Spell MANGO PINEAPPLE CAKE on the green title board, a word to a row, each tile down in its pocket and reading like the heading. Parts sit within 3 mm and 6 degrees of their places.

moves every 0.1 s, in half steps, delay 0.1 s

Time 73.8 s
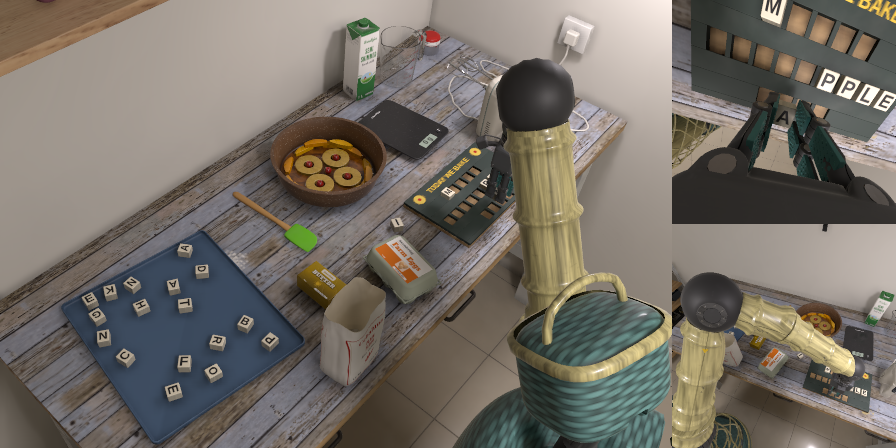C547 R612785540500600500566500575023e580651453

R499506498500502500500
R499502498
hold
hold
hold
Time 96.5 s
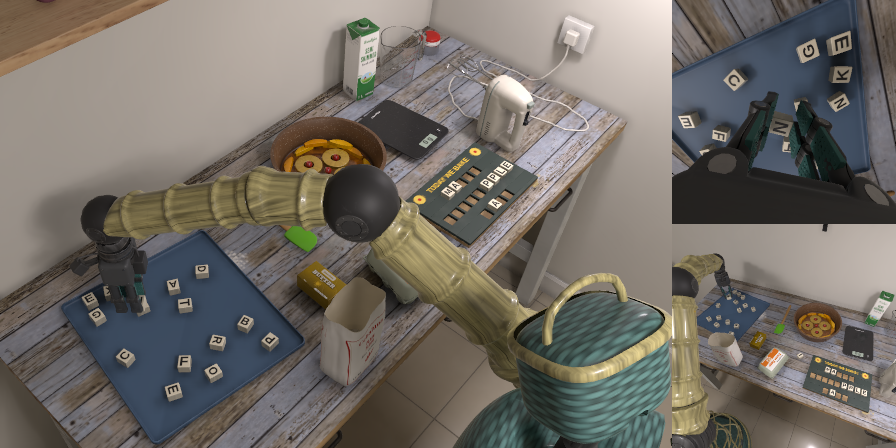C547 R412779453499600500502500600027e519674422

R593498556502532499500
R593500556502532499500
R590498554499532498500
R590498554499530498500
R591500556501530497500
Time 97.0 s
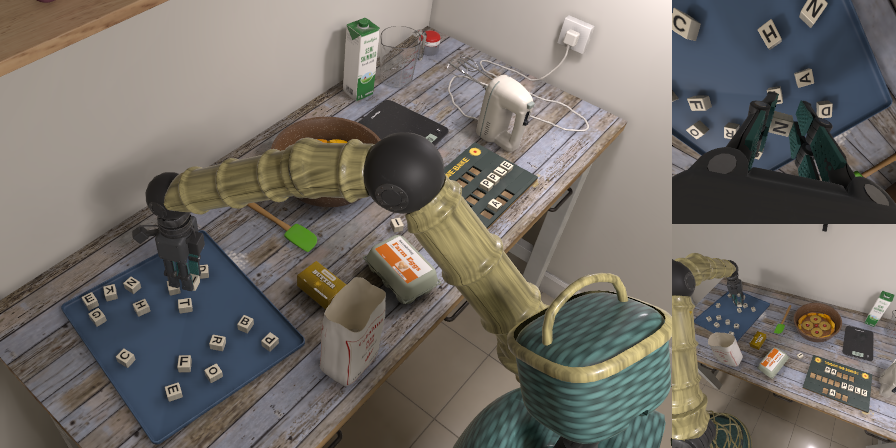C547 R437778469499600500532501595027e533662425

R592500555501532497500
R592498555501532497500
R591498556502532499500
R591498556500532500500
R591500553500530500500
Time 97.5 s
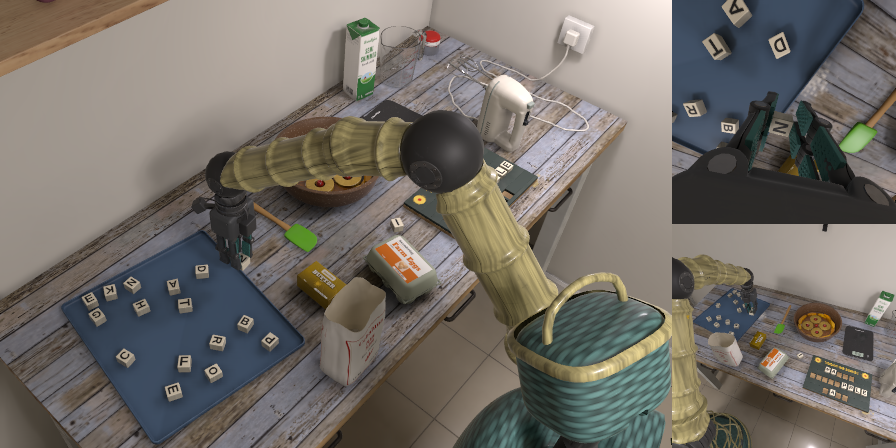C547 R463778484499600500559501581027e546654427

R591500556501530497500
R590500554501532497500
R590498554502532499500
R592498555502530499500
R592498555499530498500
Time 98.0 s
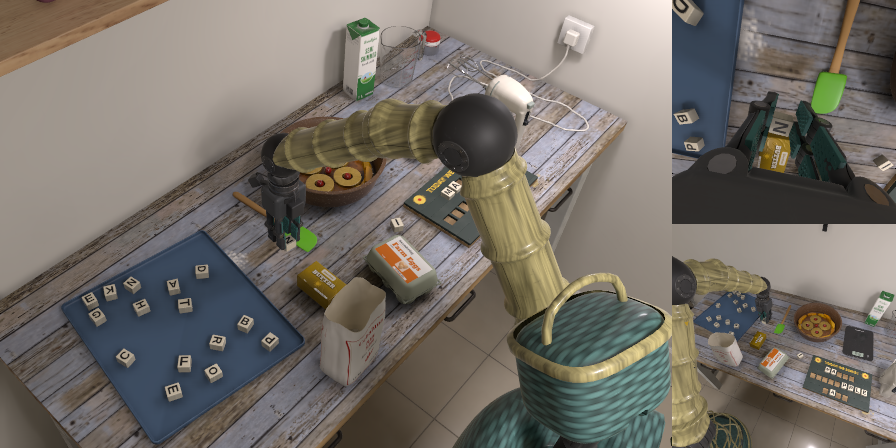C547 R488778499499600500580500560027e556649430

R590500554499532498500e524492508
R591500556502532499500
R590498554502532499500
R591498553501530497500
R591500556499530498500
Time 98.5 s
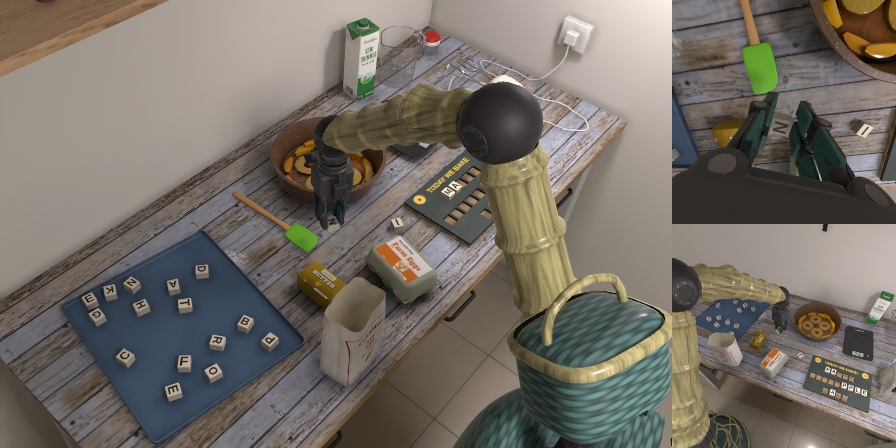C547 R513778514500600500594500534027e564647434

R591500556500532500500
R592500555502532499500
R592498555501530497500
R591498556501530497500
R591500556502532499500
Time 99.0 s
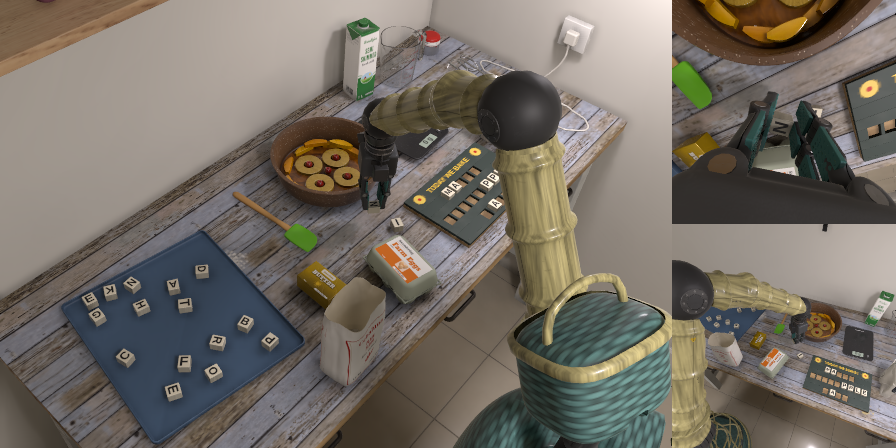C547 R538778529500600500600500505027e572647440

R590500554502532499500
R590498554502532499500
R590500554499532498500
R591500556499530498500
R592500557502530499500
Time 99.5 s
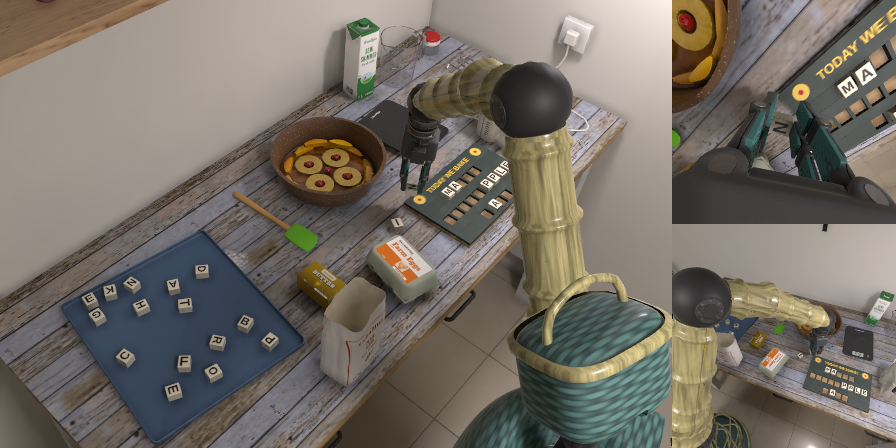C547 R563778544500600499597500475027e578649449

R591500553502532499500
R591498553502532499500
R590500554502530499500
R583508551502530499500
R574516545499530498500
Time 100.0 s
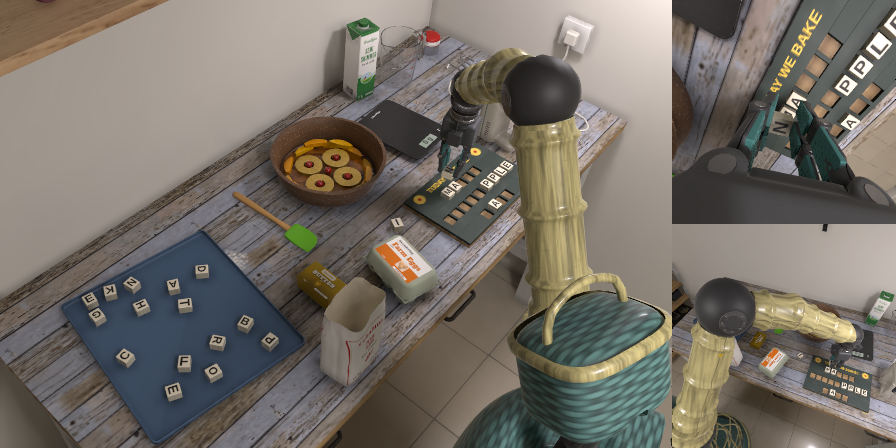C547 R588779559499600500585501448027e585653460

R554524532499526498500
R534530519502522499500
R514526507502514499500
R503516501502508499500
R499508498
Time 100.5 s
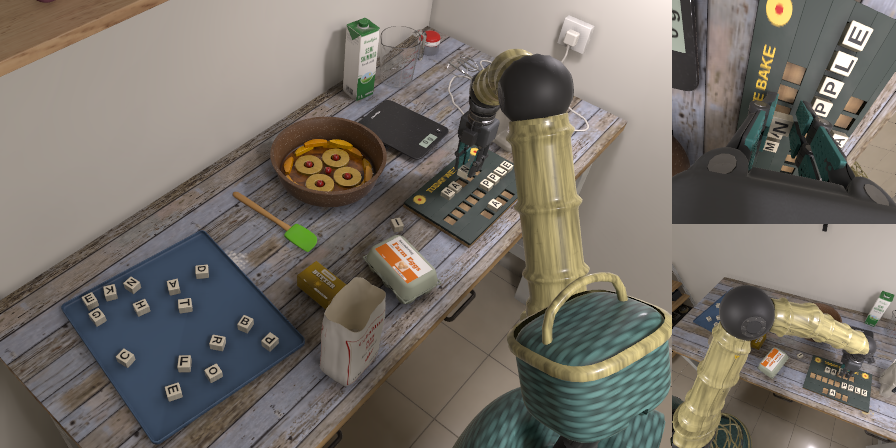C547 R597786564500600500575500434027e585658467

R499504498
hold
R499500498
hold
hold
hold
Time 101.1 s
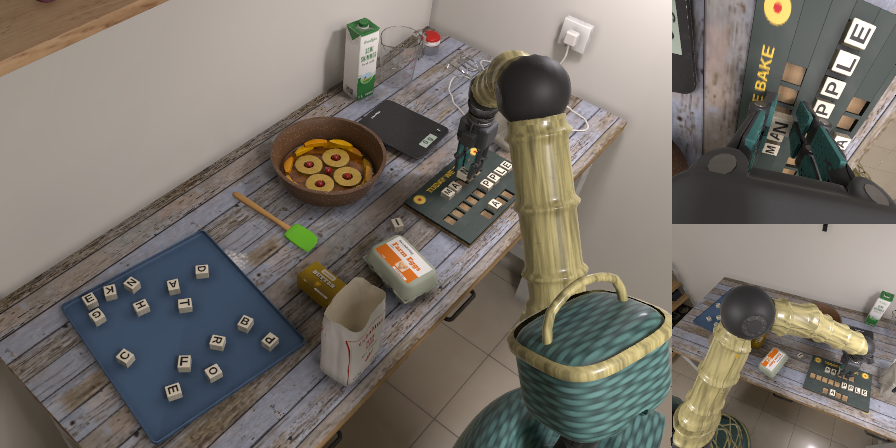C547 R597787564500600500575500433027e584658467

hold
R499506498
R498514497500502500500
R499518498
R500516500
R499514498
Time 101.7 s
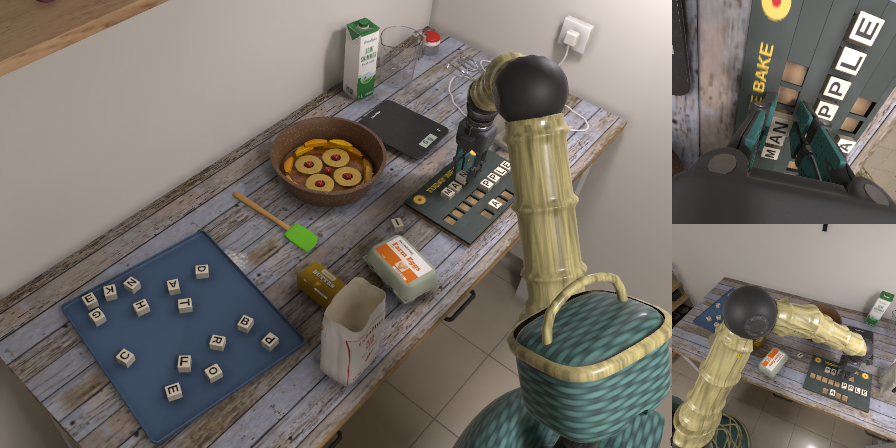C547 R596790564500600500574500433027e584660469

R499514498
R499514498
R499512498
R500506500
R500502500
